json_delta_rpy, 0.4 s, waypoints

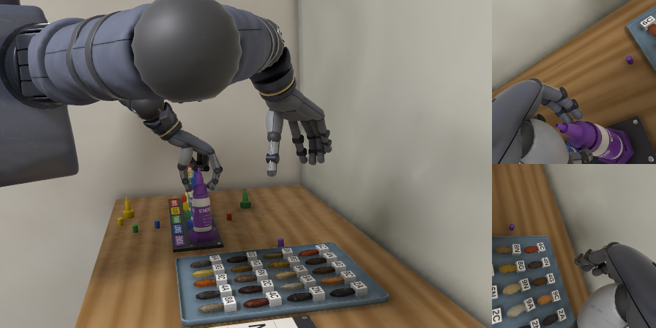R 406 -314 237, 0 0 -100, 96 30 0, 96, tips 15 -12 123, 21 106 124, 4 106 125, -13 107 122, -28 104 102. L 452 50 136, -1 0 -100, -96 29 0, 37, tips 15 -21 124, 24 -73 125, 6 -73 125, -10 -40 66, -21 -39 60. Base. Camera -173 -949 395, 60 78 -18, 79 -61 -5

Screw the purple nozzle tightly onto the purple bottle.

{"right": {"position": {"x": 0.4, "y": -0.4, "z": -0.3}}, "left": {"position": {"x": -0.4, "y": -1.3, "z": -0.4}, "rotation": {"roll": 0.2, "pitch": 0.0, "yaw": 45.1}, "thumb": {"thumb_x": 0.1, "thumb_y": 0.2, "thumb_z": 0.0}, "index": {"index_x": 0.0, "index_y": 0.3, "index_z": 0.0}, "middle": {"middle_x": 0.0, "middle_y": 0.6, "middle_z": 0.0}, "ring": {"ring_x": -0.1, "ring_y": -0.7, "ring_z": -0.9}, "little": {"little_x": 0.3, "little_y": 0.1, "little_z": 0.1}}}
